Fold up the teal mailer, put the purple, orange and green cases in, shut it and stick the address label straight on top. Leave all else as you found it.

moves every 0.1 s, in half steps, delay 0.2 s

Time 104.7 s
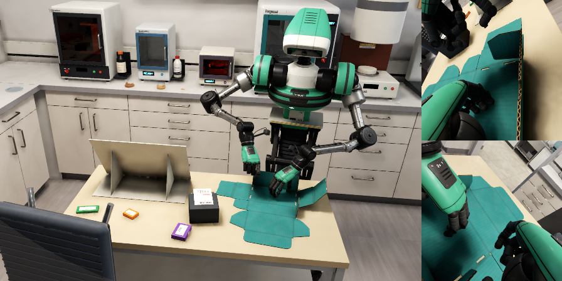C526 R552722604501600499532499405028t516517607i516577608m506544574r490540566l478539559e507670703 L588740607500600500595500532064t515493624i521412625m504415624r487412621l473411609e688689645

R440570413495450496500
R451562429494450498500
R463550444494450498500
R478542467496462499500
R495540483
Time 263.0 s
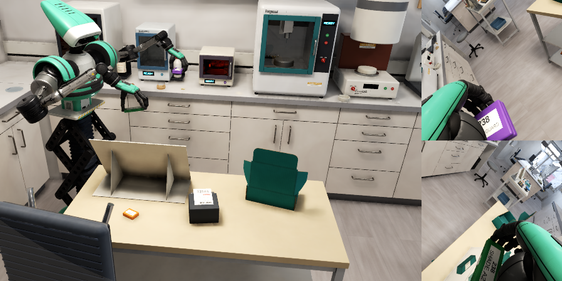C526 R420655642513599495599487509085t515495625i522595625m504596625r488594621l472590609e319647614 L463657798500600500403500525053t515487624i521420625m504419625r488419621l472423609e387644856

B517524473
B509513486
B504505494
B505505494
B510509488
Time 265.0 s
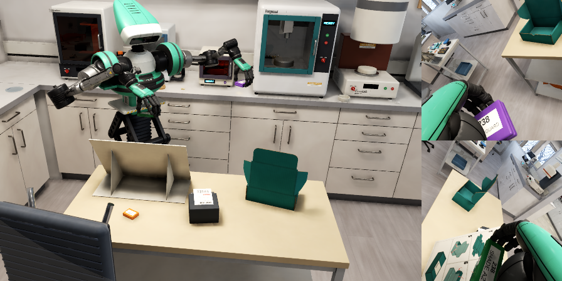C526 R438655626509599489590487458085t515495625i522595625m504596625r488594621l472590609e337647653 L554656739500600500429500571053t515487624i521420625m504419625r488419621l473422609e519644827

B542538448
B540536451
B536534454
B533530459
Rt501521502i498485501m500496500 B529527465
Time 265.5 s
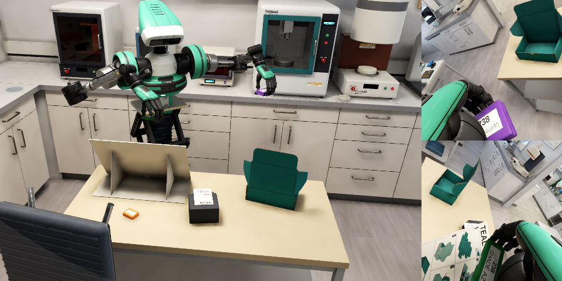C526 R443655617507599488580487442085t515495625i522595625m504596625r488594621l472590609e348647662 L578657706500600500444500583053t515487624i521420625m504419625r488418621l473422609e558644800

B525523470
B519519475
B514514481
B509509488
B505505494
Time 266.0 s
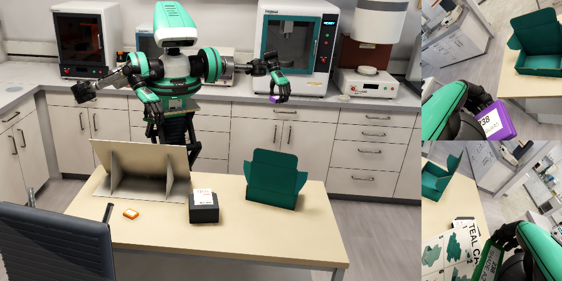C526 R445655611505599487573487433085t515495625i521595625m504596625r488594621l472590609e355647667 L589657685500600501454499589053t515487624i521420625m504419625r489418621l473422609e578644782

B502504496
B502509493
B503517488
B506526482
B508534475
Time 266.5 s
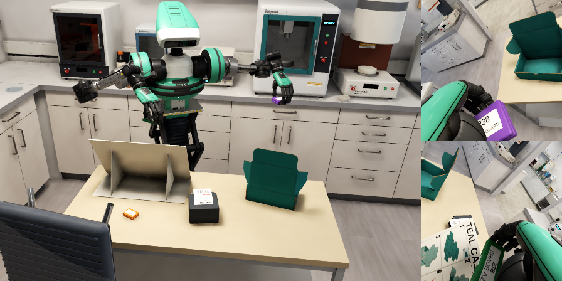C526 R444655612506599487571487431085t515495625i521595625m504596625r488594621l472590609e358647670 L590656680500600500456500590053t515487624i521420625m504419625r489418621l473422609e584644779

B510541470
Lt501479498l499500500 B511547465
B512552461
B514557456
B515562454
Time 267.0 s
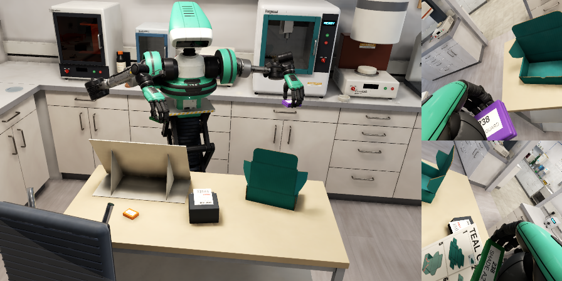C526 R452655616504599486564487424085t515495625i521595625m504596625r488594621l472590609e373647684 L604656670500600500465500594053t516487625i521420625m504419625r489419621l473422609e609644767

B516565451
B517567450
B518568449
B517568450
B517567450
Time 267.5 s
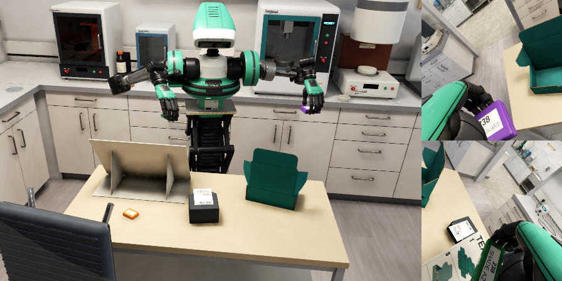C526 R464655622502599486550487415085t515495625i521595625m504596625r488594621l472590609e398647702 L623656649500600500482500598053t516487625i521420625m504419625r489419621l472422609e645644743

Rt499521502i499485501r501497500 B516565452
B515561454
B514557457
B513552461
B511547465
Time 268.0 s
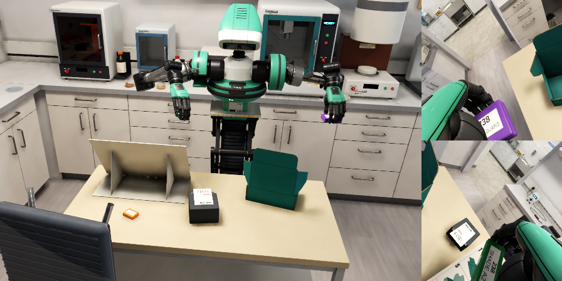C526 R478655625499599486535487407085t514495625i521595625m504596625r488594621l472590609e425647716 L639657625500600500499500600053t516487625i521420625m504419625r489419621l472422609e676644715

B509540470
B508533476
B506525482
B504517487
B501508493
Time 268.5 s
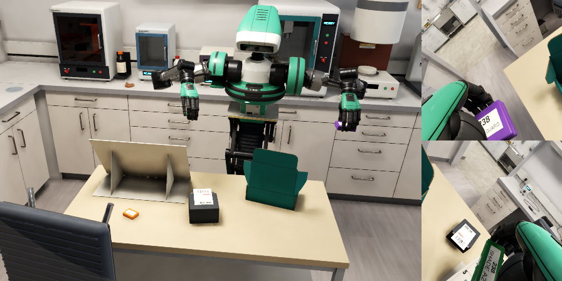C526 R487655626497599486525487404085t514495625i521595625m504596625r488594621l472590609e442647722 L647657608500600500510500599053t516487625i521420625m504419625r489419621l472422609e692644695

hold
Rt501521502
hold
Lt500479497r499503500l501500500
hold
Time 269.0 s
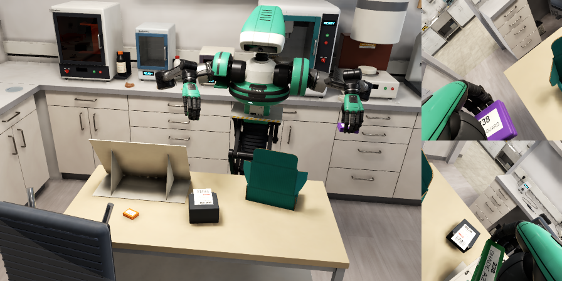C526 R487655627497599486523487404085t514495625i521595625m504596625r488594621l472590609e444647723 L647656606500600500512500599053t516487625i521420625m504419625r489419621l472422609e693644693

hold
hold
hold
R523520506502492501500 L478524509494520504500
R548540509504484499500 L459550513489540507500
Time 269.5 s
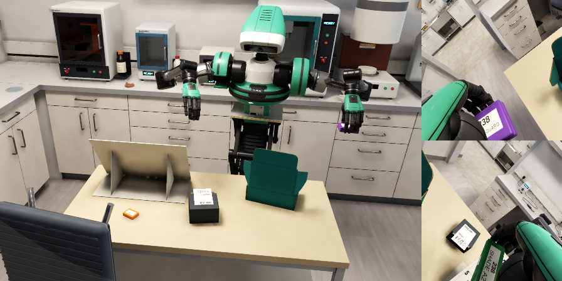C526 R487655627497599486523487403085t514495625i521595625m504596625r488594621l472590609e444647723 L647656606500600500512500599053t516487625i521420625m504419625r487419622l473422609e693644693

R554546509506482500500 L451558512489552507500
R546538508504486499500 L453548507492554504500
R540534508504486501500 L452544504496554501500
R537534509504486499500 L451542501496554499500
R539534510504486499500 L447540500496554499500
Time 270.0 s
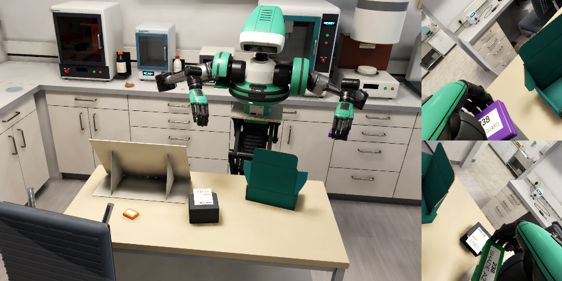C526 R498664629499599489534490406085t514495625i521595625m504596625r488594621l472590609e445651721 L637668608495600494547507588053t516487625i521420625m504419625r487419622l473422609e691658695

R540534508503488499500 L446542497497554497500
R540532506503488499500 L446544497497552497500
R538534507504488499500 L446544496499550497500e489492460
R538534507504486501500 L440546495499550497500e466542445
R540534508502486501500t502521502i500485501r499497500 L428550493499552496500
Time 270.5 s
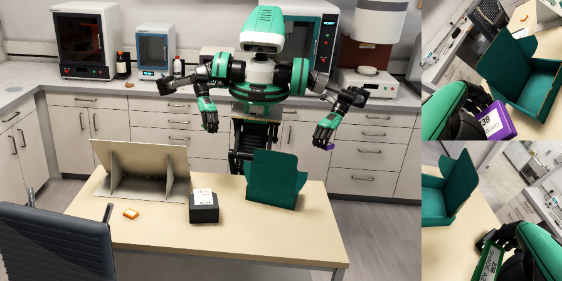C526 R508673631500600493545493411085t514495625i521595625m504596625r488592621l472590609e447655718 L623679608495600495582507556053t516487625i521420625m504419625r487419622l473422609e690652689

R540534508503486499500 L417560494499554496500t499479497r501504499l499500500
R540534508504486499500 L408564495501552496500
R538534507504488499500 L402568495502546494500
R538534507504488499500 L400566494502538494500
R539534510504486499500 L406562496501528496500
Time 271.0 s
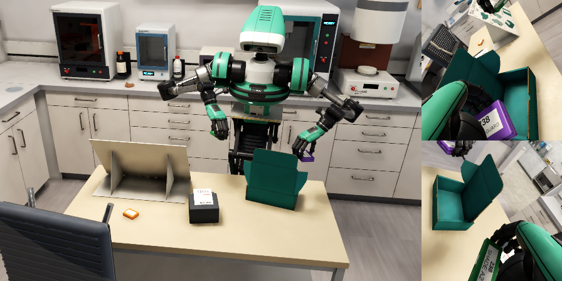C526 R518682633500600496555497417085t515495625i521595625m504596625r488589621l472590609e450660714 L603694607497600498599504513053t516487625i521420625m504419625r488419621l472422609e673669671

R540532508504486501500 L415556499501520498500
R540532508502488501500 L428546500501512498500
R540532508503488499500 L440538502
R527522508503492499500 L463522502
L487508502500500500500
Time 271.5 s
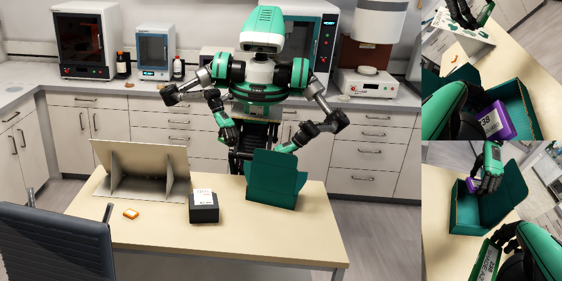C526 R528690635500600499564499423085t515495625i521595625m504596625r487589621l472590609e454665709 L581709606500600500600500493053t515487625i521420625m504419625r488419621l472422609e656677662

hold
Rt500520502i500485501
hold
hold
L497530501
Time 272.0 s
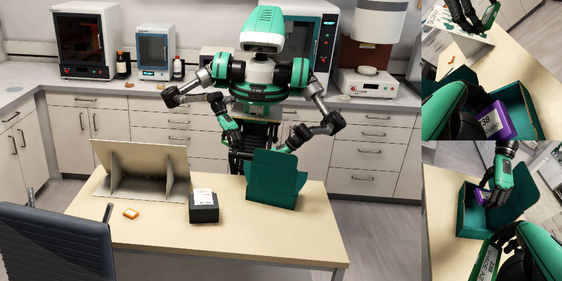C526 R530692635501600500566500425085t515495625i521595625m504596625r487589621l472590609e454666709 L578711606500600500600500492053t515487625i521420625m504419625r488419621l472422609e655677662

L496560501
L496578501
L496574499
L498574499
L499568497
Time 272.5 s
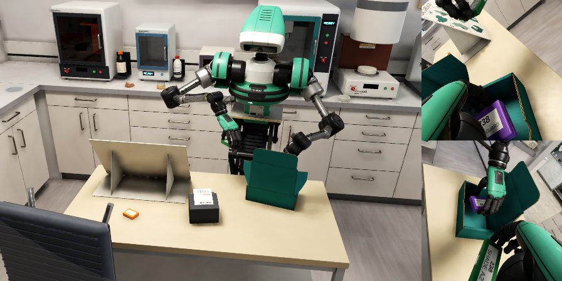C526 R530692635501600500566500425085t515495625i521595625m504596625r487589621l472590609e454666709 L577725606500600500600500493053t515487625i521420625m504419625r488419621l472422609e653681665

L501556498
L501540498
L500520500
L499506502
hold
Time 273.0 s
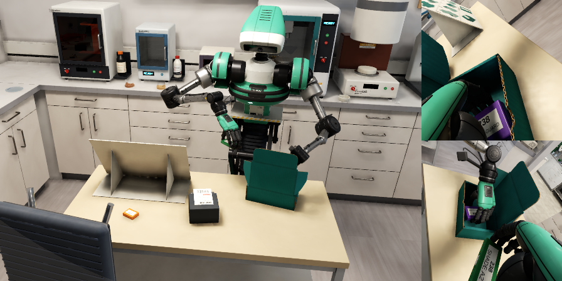C526 R530692635501600500566500425085t515495625i521595625m504596625r487589621l472590609e454666709 L577737606500600500600500492053t515487625i521420625m504419625r488419621l472422609e651685666

hold
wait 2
L500502500
L500506500
L500508500
L500508500
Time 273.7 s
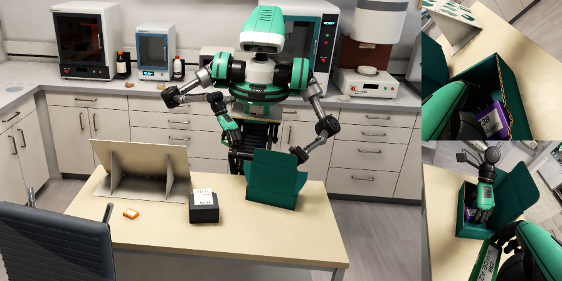C526 R530692635501600500566500425085t515495625i521595625m504596625r487589621l472590609e454666709 L577738606500600500600500493053t515487625i521420625m504419625r488419621l472422609e651685666

L500508500
L500508500
L500508500
L500510500
L500498500
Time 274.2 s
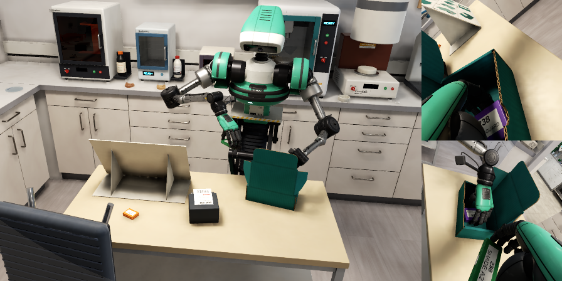C526 R530692635501600500566500425085t515495625i521595625m504596625r487589621l472590609e454666709 L577740606500600500600500493053t516487625i521420625m504419625r488419621l472422609e650685667

hold
hold
hold
hold
hold
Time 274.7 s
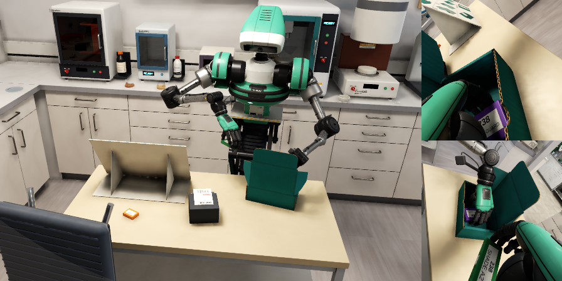C526 R530692635501600500566500425085t515495625i521595625m504596625r487589621l472590609e454666709 L577740606500600500600500493053t515487625i521420625m504419625r488419621l472422609e650685667

L502500501t499487498i500507499m500504499r500502500
Lt500498500i500501500m500501500r500501500
Lt500501500i500499500m500499500r500499500l500499500
Lt500501500i500498500m500498500r500498500l500498500
Lt500501500i500498500m500498500r500497500l500497500
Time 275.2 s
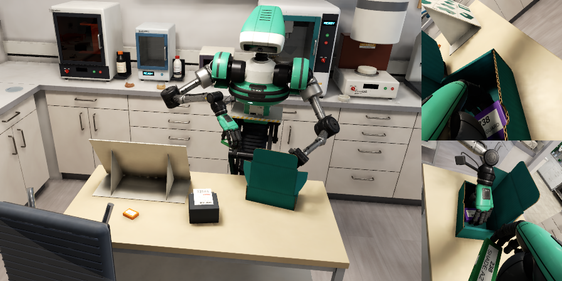C526 R530692635501600500566500425085t515495625i521595625m504596625r487589621l472590609e454666709 L577740606500600500600500492055t515489625i521419625m504418625r488418621l472422609e650685667

Lt500502500i500497500m500497500r500497500l500497500
Lt500506500i500494500m500494500r500494500l500491500
Lt500505500i500495500m500496500r500496500l500490500
hold
Lm500499500l500499500
L500496500l501500500
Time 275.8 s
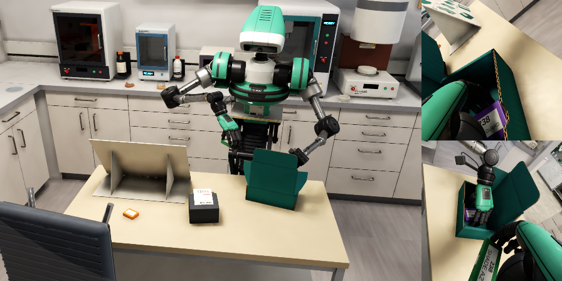C526 R530692635501600500566500425085t515495625i521595625m504596625r487589621l472590609e454666709 L577740606500600500600500493067t515495625i521412625m504412625r488412621l472409609e650685667

L499484502l500499500
L499468502t500499500l500499500
L499448502
L501434503
L501428503
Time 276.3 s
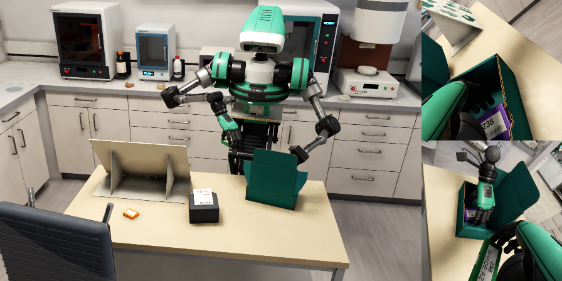C526 R530692635501600500566500425085t515495625i521595625m504596625r487589621l472590609e454666709 L577734606500600500600500493068t515495625i521412625m504412625r488412621l473409609e652684666

L501428503
L499428502
L515430505500498500500
L557432508500492500500
L594436510500488500500
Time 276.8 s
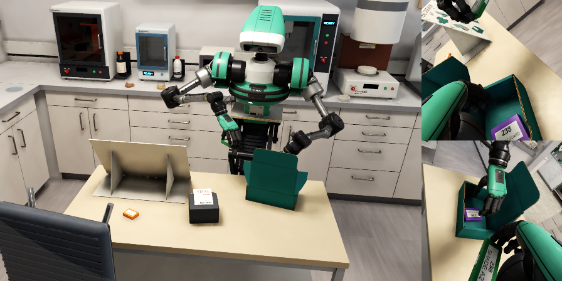C526 R530692635501600500566500425085t515495625i521595625m504596625r487589621l472590609e454666709 L578716607500600499600500493067t515495625i521412625m504412625r488412621l473409609e655679664

L611438506500484500500
L613442500500482500500
L613444492500478500500
R512502496500498500500 L612444485503476499500
R543510481500494500500 L612444479503476499500
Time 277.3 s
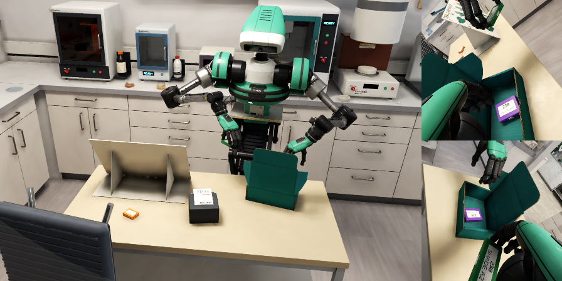C526 R530692635501600500566500425085t515495625i521595625m504596625r487589621l472590609e454666709 L604700607500600498600500508067t515494625i521412625m504412625r488412621l473409609e674670673

R572516471500488500500 L613446475503474499500
R587520465500486500500i500485501m499495501 L615450471503472499500
R589518466499486502500 L613450468503470499500e531452520
R586520467497488501500 L610452467503470499500e524456515
R584520467498488499500 L610450467503468499500
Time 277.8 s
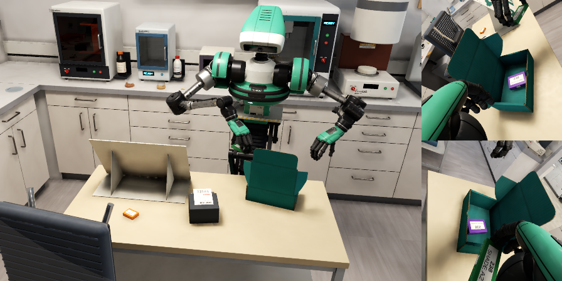C526 R547696629500600501573500431085t515495625i521595625m504596626r487589621l472590609e466671695 L633686600500600500595499531067t515494625i521412625m504412625r488412621l473409609e685658680

R581524463498486499500 L610452465501466498500
R579526458498486499500 L610450465501466498500
R574534454498486499500 L610452465501466498500
R566536452498488499500 L610452465500466500500
R556540450498488499500 L611452468498464499500
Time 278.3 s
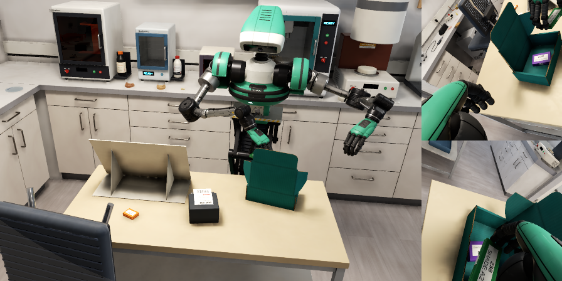C526 R568703618500600500581500441085t515495625i521595625m503596626r487589621l472590609e484674682 L662674591501600502582499558067t515494625i521412625m504412625r488412621l473409609e687651680

R547538453499488497500 L608452473499466497500
R535532462499486497500 L597456479499468497500
R523520472498488499500 L585460484498472499500
R509510486 L574464488498476499500
L556472492498482499500
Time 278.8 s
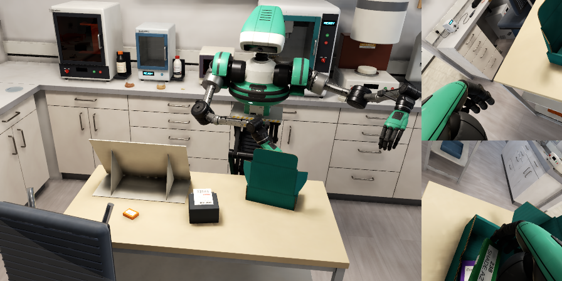C526 R579712608500600500587500450085t515495625i521595625m503596626r487589621l472590609e498673676 L688662584500600501561500579067t515494625i521412625m504412625r488412621l473409609e685646675

L529484496
hold
hold
hold
R501520485
